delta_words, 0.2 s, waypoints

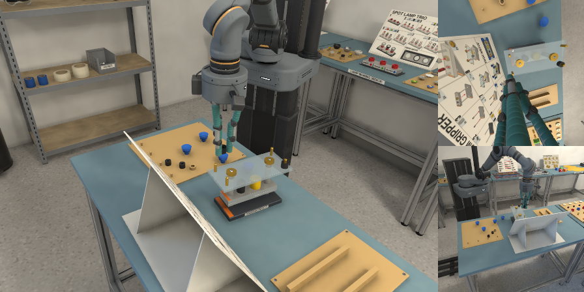R 16 450 704, 0 100 0, 49 0 87, 19. Base. Camera 678, 1 54 84, 100 -2 0

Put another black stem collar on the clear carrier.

R right 12 down 14 near 8 tipaway 0 close 6
